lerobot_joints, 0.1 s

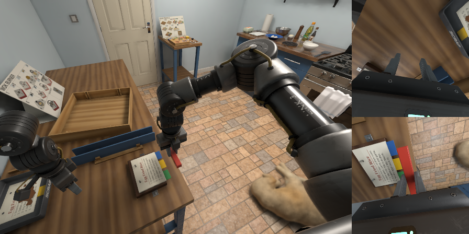R joints 101 9 -116 101 -65 7 -12, 491 -87 118, 0 0 -100, 21 -98 0, 21. L joints 101 43 -117 123 -70 -3 119, 433 293 117, 0 0 -100, 74 67 1, 52. Torso joints 835. Base. Camera 131 -20 658, 72 -17 -67, -23 -97 0
{"right_j1.pos": 101.2, "right_j2.pos": 9.3, "right_j3.pos": -116.1, "right_j4.pos": 101.1, "right_j5.pos": -64.5, "right_j6.pos": 6.5, "right_j7.pos": -11.7, "right_grip.pos": 19, "left_j1.pos": 101.5, "left_j2.pos": 43.3, "left_j3.pos": -116.9, "left_j4.pos": 122.8, "left_j5.pos": -69.6, "left_j6.pos": -3.3, "left_j7.pos": 119.4, "left_grip.pos": 47, "t1.pos": 835.3, "forward.pos": 0.0, "left.pos": 0.0, "turn_left.pos": 0.0}

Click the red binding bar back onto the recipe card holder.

{"right_j1.pos": 100.0, "right_j2.pos": 2.4, "right_j3.pos": -114.2, "right_j4.pos": 96.4, "right_j5.pos": -65.4, "right_j6.pos": 7.5, "right_j7.pos": -8.9, "right_grip.pos": 0, "left_j1.pos": 101.5, "left_j2.pos": 43.3, "left_j3.pos": -116.9, "left_j4.pos": 122.9, "left_j5.pos": -69.6, "left_j6.pos": -3.3, "left_j7.pos": 119.5, "left_grip.pos": 47, "t1.pos": 835.1, "forward.pos": 0.0, "left.pos": 0.0, "turn_left.pos": 0.0}
